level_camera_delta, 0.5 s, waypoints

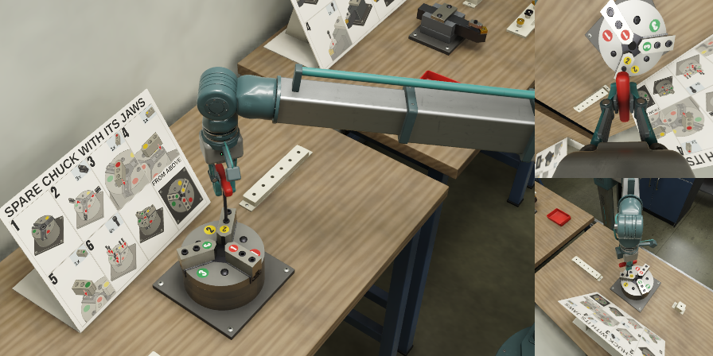R -90 1157 1104, 0 100 0, -95 0 -30, 14. Base. Camera 1390, 0 72 70, 100 1 0

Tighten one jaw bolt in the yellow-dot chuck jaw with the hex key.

R500502500501646500486 B500500500
